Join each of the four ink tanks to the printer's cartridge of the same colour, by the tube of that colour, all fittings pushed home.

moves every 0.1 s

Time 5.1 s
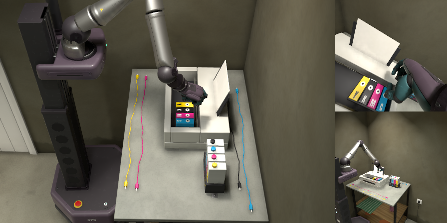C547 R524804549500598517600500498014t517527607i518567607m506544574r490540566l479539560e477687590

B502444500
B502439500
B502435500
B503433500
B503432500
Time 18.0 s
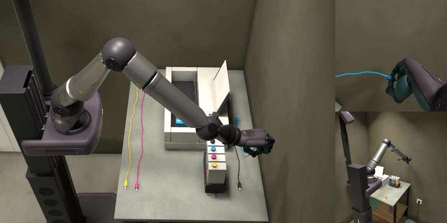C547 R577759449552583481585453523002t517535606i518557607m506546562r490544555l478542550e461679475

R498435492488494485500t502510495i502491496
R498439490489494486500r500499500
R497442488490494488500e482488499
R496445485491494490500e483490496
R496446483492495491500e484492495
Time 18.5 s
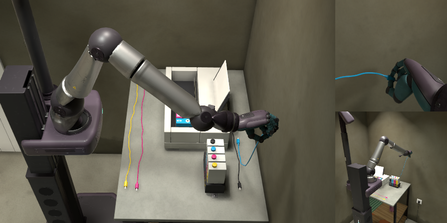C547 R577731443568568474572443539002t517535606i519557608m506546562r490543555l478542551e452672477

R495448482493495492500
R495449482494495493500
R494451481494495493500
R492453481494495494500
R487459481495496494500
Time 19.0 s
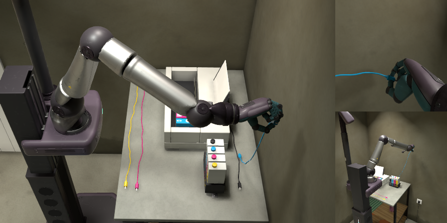C547 R575709435577558473562440550002t518535606i519557608m506546562r490543555l478542551e446669476

R480466480496497495500
R470477482497498496500
R461485484498498498500
R454493490
R450496495t503512494i501490495
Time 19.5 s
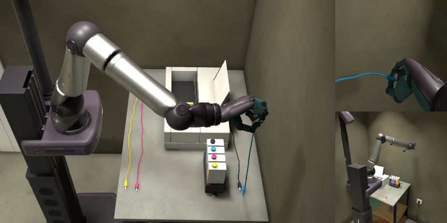C547 R560700428580553474558439554002t518535606i519557608m506546562r490543555l478542551e438665476

R448499501t503514492i501488493
R449500506t503516490i502486492
R455500507t503518489i502484490
R463500508t504520488i500482488
R474500505t504521486i503481487
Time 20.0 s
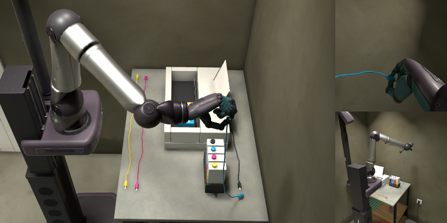C547 R540700430581553474558439554001t519535605i519557607m506546562r490543555l478542551e424660483

R482500504i504481488
Rt502518490i503485491
Rt502513493i502488494m500500499r500501499l500500499
Rt501509495i501491496
Ri500491495
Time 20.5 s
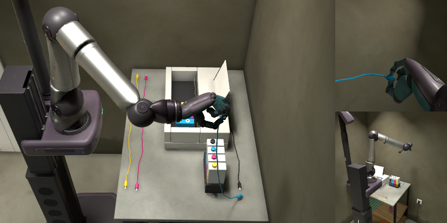C547 R537700431580553474558439554001t518535605i520557608m506546562r490544555l478542550e421660485

Ri498490494l500500501
Rt502510495i501491495m500500501r500500501
B493502500
B480506500
R495498501 B466511500
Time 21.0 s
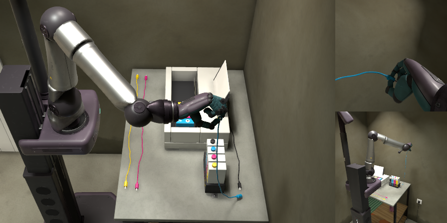C547 R533701432580554474558439554002t519535605i518557608m506546562r490544556l478542551e417660486

B455514500
B448516500
B447516500
B451514500
B459512500
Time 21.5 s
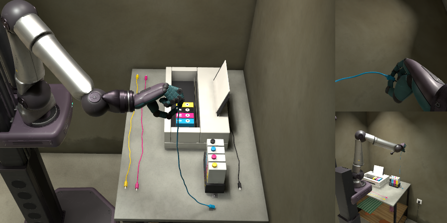C547 R503700441580553474558439554002t519535605i518557608m506546562r490544556l478542551e390660494

B471508500
B486504500
hold
hold
hold
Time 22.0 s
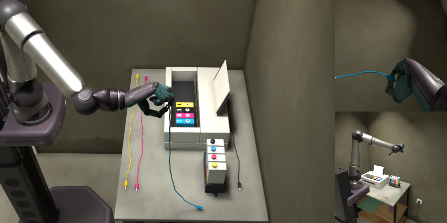C547 R499701442580554474558439554002t519535605i518557608m506546562r490544556l478542551e382660496

hold
hold
hold
hold
hold
hold
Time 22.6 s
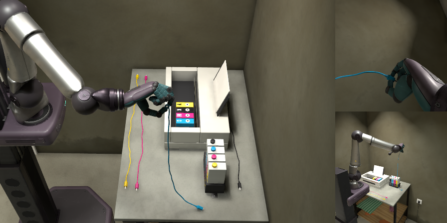C547 R499701442580553474558439554002t519535605i518557608m506546562r490544556l478542551e382660496

hold
hold
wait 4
Rt501510495i502490494l501500500
Re504500504
Re507500507
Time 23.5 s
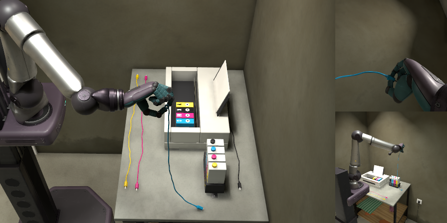C547 R499701442580553474558439554002t519535605i518557608m506546562r490544556l478542551e383660496

Re509501509
Re509501509
Re510501509
Re511501510
Re512502510
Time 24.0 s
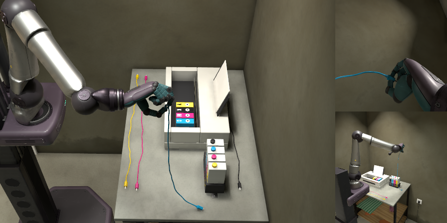C547 R499700442580553474558439554002t519535605i518557608m506546562r490544556l478542551e387660500

Re512503511
Re514503512
Re516504513
Re518505514
Re520507515
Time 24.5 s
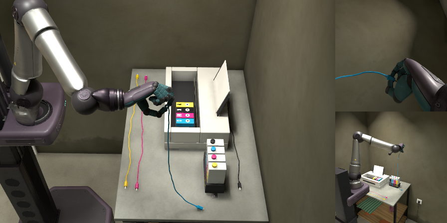C547 R499700442580553474558439554002t519535605i518557608m506546562r490544556l478542551e393661506

Re523508517
Re526510518
Re529513519
Rt500510496e532516520
Re535519520
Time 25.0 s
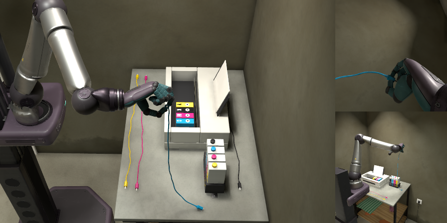C547 R499700442580554474558439554002t518535606i518557608m506546562r490544556l478542551e405666514

R498500501e531519518
R497500505t501511494e517512514
R495499511t502512494i502490494
R492498520t502510494i502491495
R490499531t502510495
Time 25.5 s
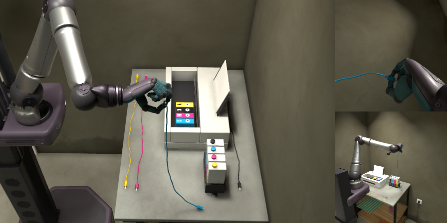C547 R497700447580553474558439554002t517534606i519557607m506546562r490544556l478542551e410670521

R487500542e468492531
R485501551e465496540
R484501557e466504549
R486500559t502513493i502489494e471513555
R492499558t502515491i502486492e477519554
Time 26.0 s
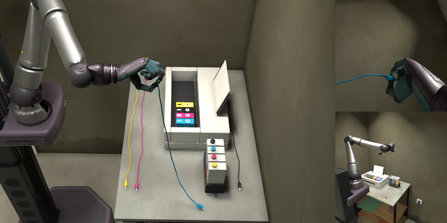C547 R491701471580553473558439554001t517535606i523556607m506546562r490544556l478542551e396670540

R501500554501500500500t503517490i501484490
R511503547501500501500t504518490
R518509540502501501500t504513493i501488493m500500499r499500499
R522517534503502502500t503509496i501492496l500500499
R521525531504503503500
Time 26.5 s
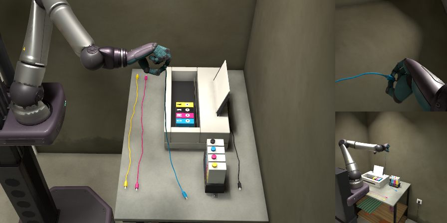C547 R498705491579556473560439551002t518535606i519557607m506546562r490544555l478542550e391679557

R515535532505503505500t502510495
R506543532506504506500m500500501l500500501
R496549532507505507500
R488553531508506508500
R481554528509507510500e479523526
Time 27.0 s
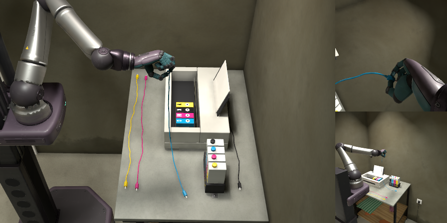C547 R498726506570566474570441540002t518535606i519557607m506546563r489544555l477542551e388688568

R476555524510507511500e477519522
R473555519510507512500t502512494i502490495r500500501e477512515
R471555512510507512500t502511494i502491495l501500500e481505507
R470556503511506512500t502512494i502489494e491499501
R470556494511506513500t501511495i500490495
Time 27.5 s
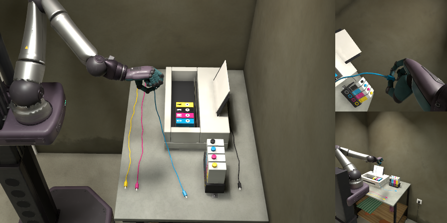C547 R486752513554581480583450523001t518535606i523557608m506546563r489543556l478542551e380693575

R472556486511506514500t502511495
R476549483510505513500t502511494i498489494
R485532487507503508500t503514492i502487492
Rt503516490i503486491
Rt503517490i503485490
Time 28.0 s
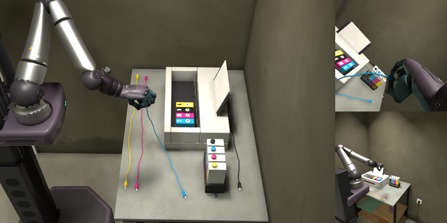C547 R478768508542590486590459513001t518535605i520557608m506546563r489543556l478542551e387693572

Rt502513493i500488493m500500499r500500499
Rt502509496i501491496
R499499498i500491495
Ri497491494
R495512491502501503500t503510495i499490494m500500501
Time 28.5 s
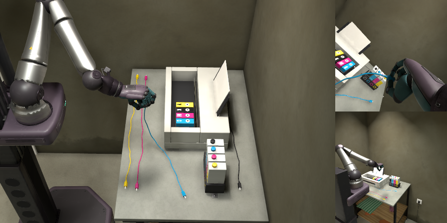C547 R478769508542590487591460513002t518535606i520557608m506546562r490543555l478542551e387692572

R488532480506502508500
R485549471509502511500i501491496
R486556466509501512500t501511494i502491495
R490558465508499511500t501514492i502488493
R494558465507496510500t502516491i503486491
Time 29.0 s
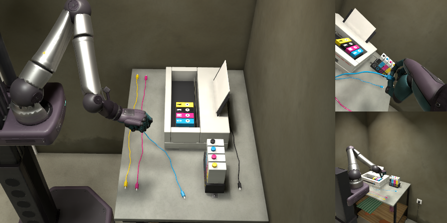C547 R472791496527596497596474509001t518535605i524556608m506546563r490543555l478542551e413698564

R498559465506494509500t502518490i501484489
R501560465505493509500t504519489i498482487
R503561465505492509500t504521487i502480486
R504560465505492508500
R505560465505491508500i504481487
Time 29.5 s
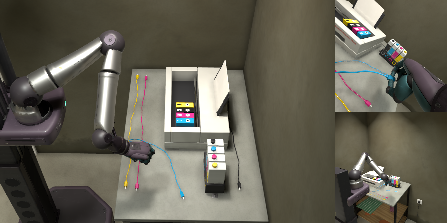C547 R473819481513599507597486518000t518536605i519557607m506546563r490543555l478542551e444720542

R505560465504491508500e533556450
R505560465504491507500e526555451
R505560466504492507500e518555452
R505557469504493507500
R504552473503494506500
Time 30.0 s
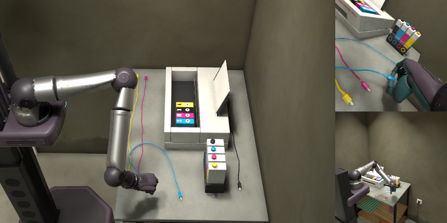C547 R475844467500599514595495530000t518536605i519557607m506546563r490543555l478542551e456745520

R504543478502495505500
R503536483502496503500e500531475
R503527489501497502500
R502518494500498501500
R501511498
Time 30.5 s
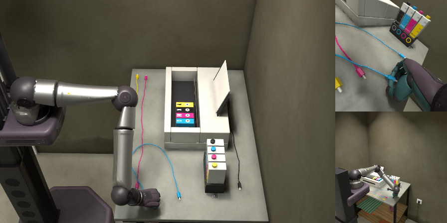C547 R477860460494598516593500536000t518536605i519557607m506546563r490543555l478542551e456757509

R501505500t503518489i504483488
R500502500t503514493i503486492m500500499l500500499
Rt502510496i502490495r500501499
Rt502509496i502491495r500500499
Rl501500500
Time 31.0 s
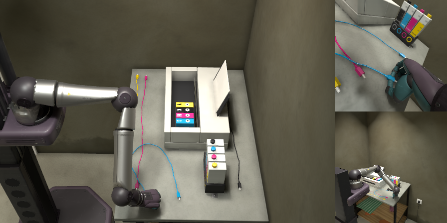C547 R477861460494598516593500536001t519535606i519557608m506546562r490544555l477542550e456758508

Rt501510495r500500501
hold
hold
hold
hold
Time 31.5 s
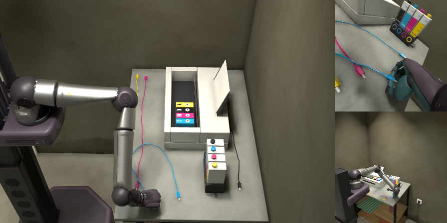C547 R477861460494599516593500536001t519535606i519557608m506546562r490544556l478542550e456758508

R499500500
R499500499
hold
hold
Rt501509496m500500501l500500501
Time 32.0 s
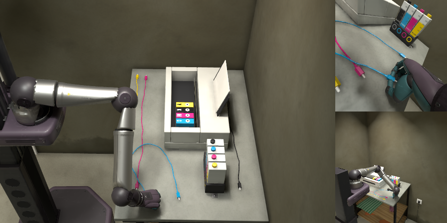C547 R477861460494599516593500536001t519535606i519557608m506546562r490544556l478542550e456758508

R500500500t500504498i500495498
Rt500499500i500500501m500500499l500500499
Rt500498500i500502500m500500499l500500499
Rt500496500i500504500
R499501500t499491501i499510499m500499504r500498502l500500501
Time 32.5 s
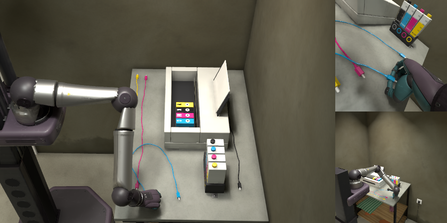C547 R477861460494599516593500536006t519531606i519560608m506546561r490544556l477542550e456758508

Rt498490502i498511499m500498507r500499503l501498505
Rt499495501i498510500m500499506r500498506l502497505
Rt499497500i499504500m500500506r500499503l501499505
Rt499499500i500499500m500500506r500497504l500500502
Rr500499505l500500502
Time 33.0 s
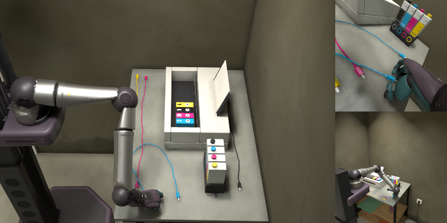C547 R477861460494599516593500536016t518526606i517569607m506544572r490540562l478540556e456758508

Rt499500500m500500503l501499504
Rt500507499i501494498m500500499r500501501l501499502
Rt501512497i502490496m500500497r500500497l500501498
Rr500500497l501500497
Rt499495502i499504503m500500502r500500502l500500502
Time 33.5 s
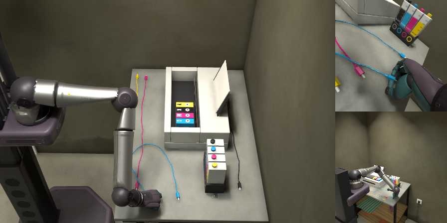C547 R477862460494599516593500536003t518535604i519561604m506544570r490540563l479540556e456758508

Rt499491503i498507504m500500504r500500502l500500502
Rt499489503i498508504r500500502l500500502
Rt499494502i499504501r500500501l500500501
Rt500496501
hold
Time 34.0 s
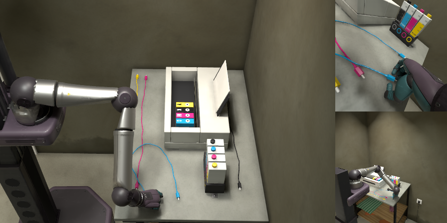C547 R477861460494599516593500536016t517526606i517568608m506544574r490540566l478539559e456758508

hold
hold
hold
Ri500500501
Rt500499501
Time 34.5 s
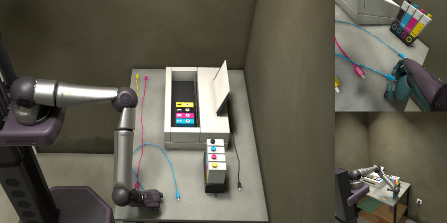C547 R477861460494599516593500536016t517525606i517568608m506544574r490540566l478539559e456758508

Rt499500501
R499499500
R499496500
R499489500
R499478500t500501499i500499499
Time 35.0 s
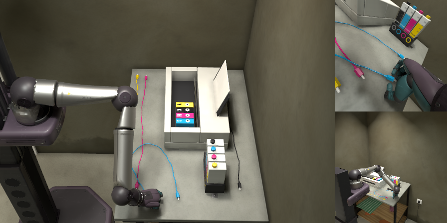C547 R477860460494599516593500536016t517525607i517568609m506544574r490540566l478539559e456757508

R499464500e502478509
R499451500e501472513
R499445500e501468514
R499444500
R499454500
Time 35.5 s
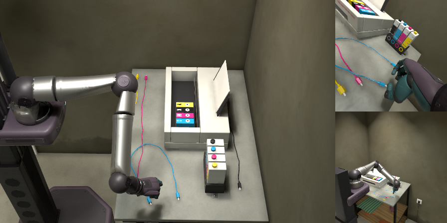C547 R477840460494599516593500536015t517526606i517568608m506544574r490540566l478539559e456744513

R499465500
R499480500
R499491500
hold
hold
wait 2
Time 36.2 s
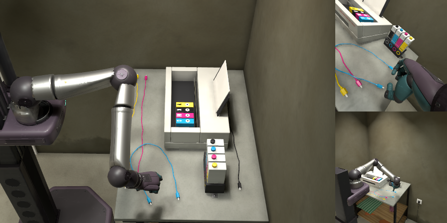C547 R477830460494599516593500536015t517526606i517568608m506544574r490540566l478539559e456738515

R497501499501501502500
R493504500501502505500
R489508500501503508500e500501500
R485511500500505511500e500499499
R480513499500506515500e500496497
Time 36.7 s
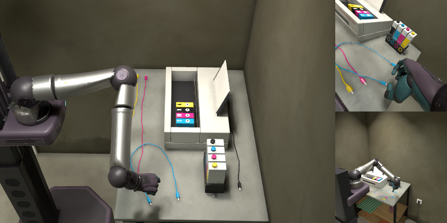C547 R474833460486597517594508532015t517526606i517568608m506544574r490540566l478539559e456738515

R475515499499508519500e499492497
R471517498498508521500e499491496
R467517497497509523500e499490496
R464516495495509525500e500492495
R463515492492509526500e499489494
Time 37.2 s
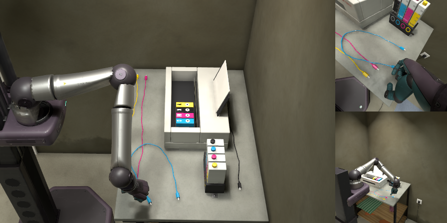C547 R459840459457588519590540519015t517526606i517568608m506544574r490540566l478539559e456734512

R463512489489508526500e499489495
R464510485486507524500e498487495
R468507482483505522500e498487495
R473505478480503519500e498487495
R481502474478500516500e498488495
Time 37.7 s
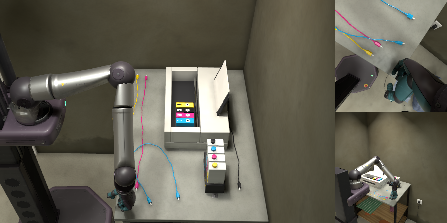C547 R443844452429570507570571497015t517526606i517568608m506544574r490540566l478539559e455728509

R490500471477498511500e497485494
R501499469476495505500e497487494
R513498470476493500500e496485494
R525497473478490495500e496485494
R537497477481488489500e496486494
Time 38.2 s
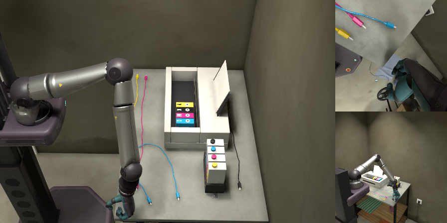C547 R443844439423562482564573477015t517526606i517568608m506544574r490540566l478539559e453722506

R546497484484487485500e496487495
R553497492488486481500e496487495
R559496501492485479500e496487494
R562494509496485478500
R562494518500485477500
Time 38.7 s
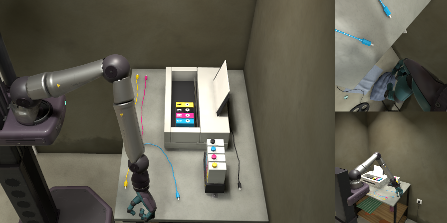C547 R470842433451574453587546481015t517526606i517568608m506544574r490540566l478539559e452716503

R559493525503485478500e495489494
R555491530506485479500e495489494
R549491534509486481500e496491495
R542490536510487483500e497493495
R535490535510488486500e497493495
